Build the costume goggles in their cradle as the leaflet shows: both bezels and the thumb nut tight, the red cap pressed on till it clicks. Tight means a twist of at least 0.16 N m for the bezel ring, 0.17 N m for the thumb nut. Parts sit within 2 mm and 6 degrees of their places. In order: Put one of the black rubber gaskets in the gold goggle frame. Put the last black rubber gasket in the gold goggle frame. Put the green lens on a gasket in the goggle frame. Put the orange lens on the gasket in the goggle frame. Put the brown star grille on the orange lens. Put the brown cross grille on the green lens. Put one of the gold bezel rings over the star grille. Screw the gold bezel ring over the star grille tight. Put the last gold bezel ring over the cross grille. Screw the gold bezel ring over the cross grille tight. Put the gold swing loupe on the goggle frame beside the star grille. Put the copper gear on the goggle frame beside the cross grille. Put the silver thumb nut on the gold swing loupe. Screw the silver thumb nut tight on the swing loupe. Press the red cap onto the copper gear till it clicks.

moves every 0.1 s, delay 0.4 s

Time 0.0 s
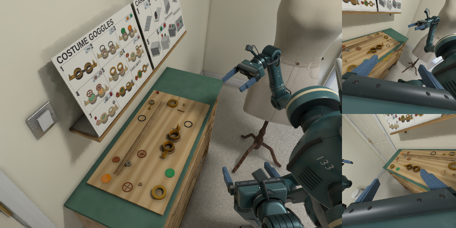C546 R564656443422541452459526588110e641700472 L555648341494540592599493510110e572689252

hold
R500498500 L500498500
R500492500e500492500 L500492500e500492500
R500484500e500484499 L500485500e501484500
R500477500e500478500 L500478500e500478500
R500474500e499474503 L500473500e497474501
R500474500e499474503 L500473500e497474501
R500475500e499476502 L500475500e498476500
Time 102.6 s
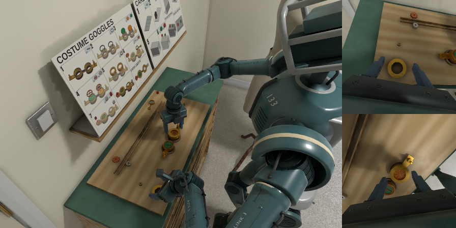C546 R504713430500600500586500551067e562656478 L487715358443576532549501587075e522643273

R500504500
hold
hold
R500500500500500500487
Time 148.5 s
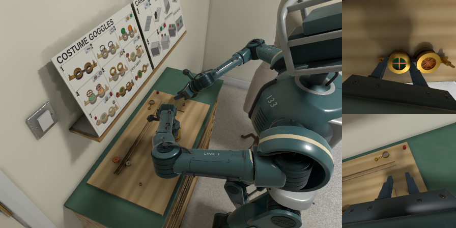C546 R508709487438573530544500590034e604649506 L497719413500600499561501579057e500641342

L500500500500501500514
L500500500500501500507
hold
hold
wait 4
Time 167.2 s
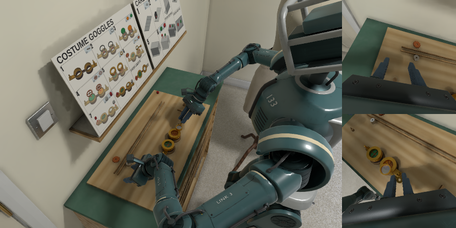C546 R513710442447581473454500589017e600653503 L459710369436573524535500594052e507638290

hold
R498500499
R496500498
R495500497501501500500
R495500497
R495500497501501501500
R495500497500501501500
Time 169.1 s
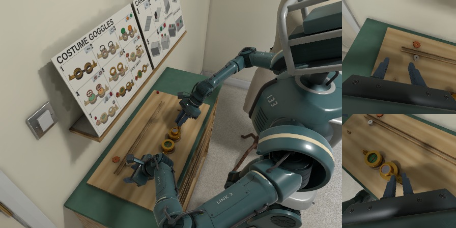C546 R509713439446581476457499590017e595656501 L459710369436573524535500594052e507638290

hold
R501502500
hold
hold
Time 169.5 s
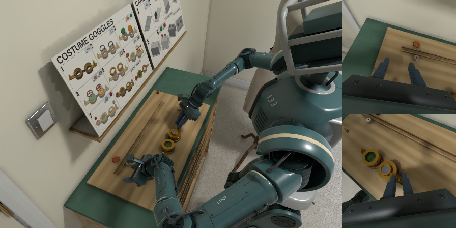C546 R508715439446581476457499590017e595658500 L459710369436573524535500594052e507638290

hold
R501502500501500499514
R501502500501500499505
R500501500500500500500
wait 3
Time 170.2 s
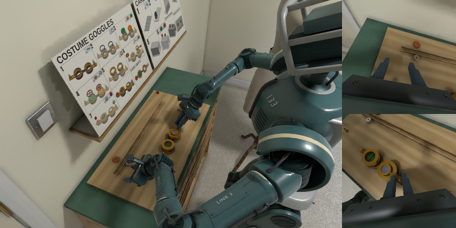C546 R509716439446581476457498590020e595658500 L459710369436573524535500594052e507638290

R503494505500503499528
R507488512501508499500 L499501501
R511487520501514499500 L494502509500502500500
R514490525501518498500 L487503518500505500500
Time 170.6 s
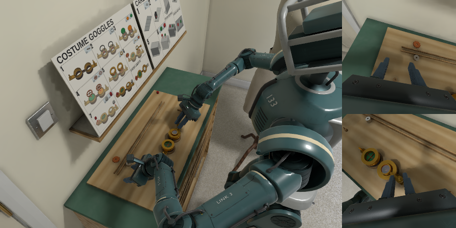C546 R509716439446581476457498590022e595658500 L459710369436573524535500594052e507638290

R515493528501519498500 L478505529500508500500
R515493529501519500500 L472507535500510501500
R515494529501520501500 L471507538501511501500
R516494529501520501500 L471506538501510501500
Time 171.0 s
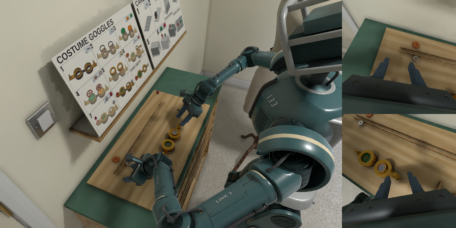C546 R512712445444582484470498595050e598656502 L457711372436573525536500593052e507638291

R515494528501519502500 L474505534501509501500
R516494528500519503500 L478505528501508502500
R515494528500519504500 L485504519500506501500
R516494528501519504500 L491503513500504501500
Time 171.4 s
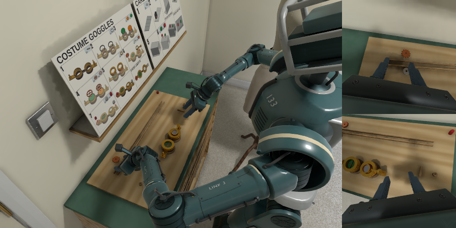C546 R518709457443582501498497600050e606654504 L446714386440572534549500587052e502639303

R514495525501517505500 L495500507
R512496521501514505500
R509497515500510504500
R505497510500507502500
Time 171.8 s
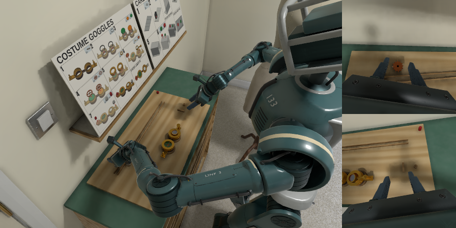C546 R525706469442579517526498597050e614652506 L437716397443571540558500582052e499640315

R503499505
hold
hold
hold
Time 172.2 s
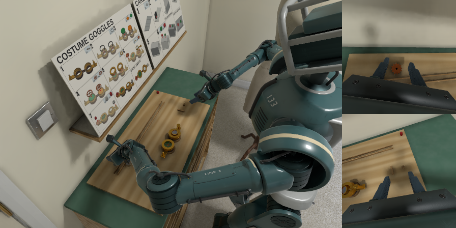C546 R529705477441576528543500590050e620650506 L436716398443571541559500581052e499640317

L500508500500499500489
L501515499
L501518500
L500514499501499500500
L500511499
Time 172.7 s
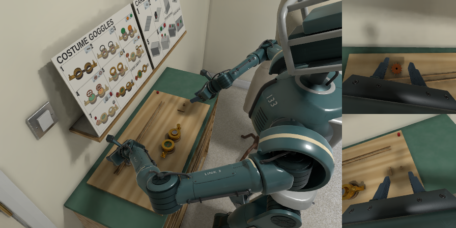C546 R530705478442576530545500589050e621650507 L436716398443571541558500581052e499640317

L500508499
L500504501
hold
hold
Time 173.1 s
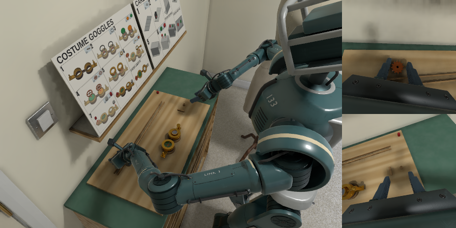C546 R529705478442576530545500589050e621650507 L437722397442571541557500582041e500645319

hold
hold
L500501500500500499496
hold
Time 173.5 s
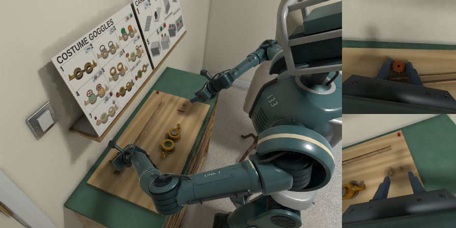C546 R530705478442576530545500589050e621650507 L437723397442570540557500582041e500646319

L501501501500500500496
L501501501500500500500
L501501501500500499496
hold
L500501500500500500496
hold
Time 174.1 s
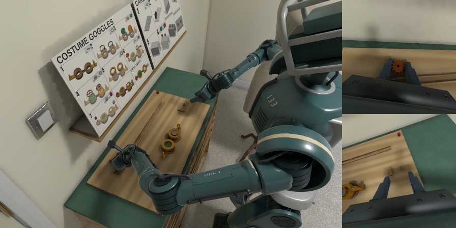C546 R530705478442576530545500589050e621650507 L436723397442571540557500582035e500646319

hold
hold
hold
L501487500
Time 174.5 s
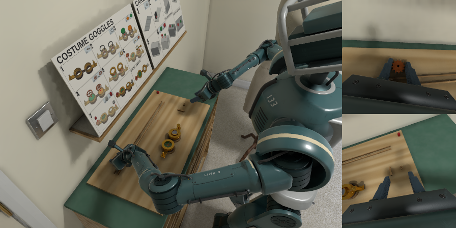C546 R530705478442576530545500589050e621650507 L437723397442571540557500582034e500646319

L505475500500502500500
L520469500499507499500e496474483
L538472499498511498500e499473475
L545469498499513499500e501473473
L546465499499514499500e503472473
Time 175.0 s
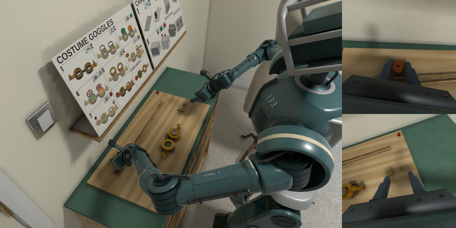C546 R529705478442576530545500589050e621650507 L437720397442571540557500582034e500645318

L545464499499514499505
L546467499500514499500
L551479499500516499500
L555494499501517500500
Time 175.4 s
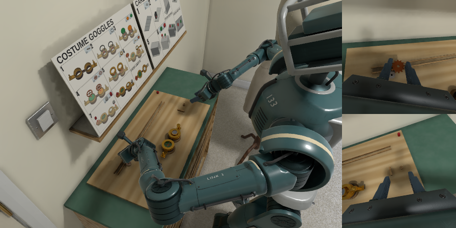C546 R529705478442576530545500589050e621650507 L452707397450572548569500572034e499634309

L555509499502517501500
L549521499502515501500
L536530500501511500500
L522534500501507500500
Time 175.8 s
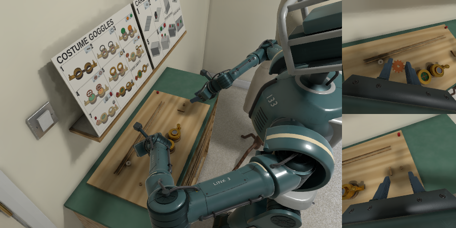C546 R529705478442576530545500589050e621650507 L473696397462573557583500556034e502625299

L513529500501504500500
L508519499
L503509500500501500500
L501503500
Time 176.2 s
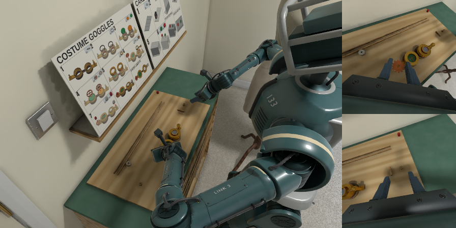C546 R530705478442576530545500589050e621650507 L490706397472571564592500540034e504631294

hold
hold
hold
L499500501
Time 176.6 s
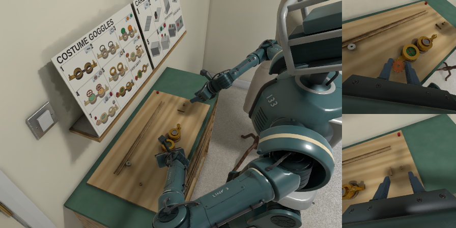C546 R529705478442576530545500589050e621650507 L493713397474571566593500537034e505638295

L499500503
L498500505
L498500506
L498500506
L498500505
L498500505
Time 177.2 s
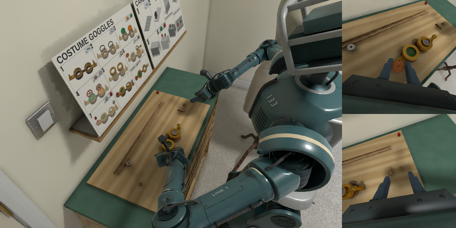C546 R529705478442576530545500589050e621650507 L493713397474571566593500537034e505638295

L499500505
L499501505
L498501505
L498502505
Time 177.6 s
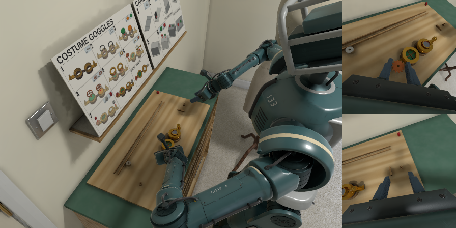C546 R529705478442576530545500589050e621650507 L492713400474571566593500537034e504638298

L498502504
L500504502
L500505501
L500505500
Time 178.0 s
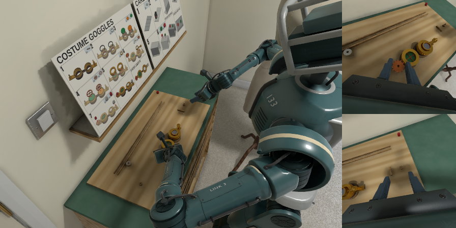C546 R529705478442576530545500589050e621650507 L491713402474571566593500537034e503639300

L499505500
L500505500
L500499500
hold
